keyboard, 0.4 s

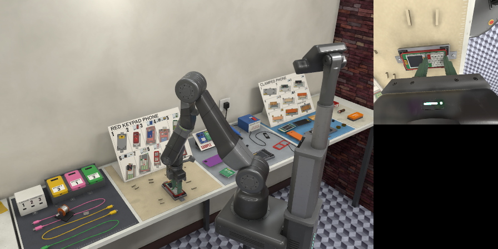R -79 1073 1356, 0 100 0, 52 0 -85, 39. Base. Camera 1931, -1 47 88, 100 3 0

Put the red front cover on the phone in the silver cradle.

> z15
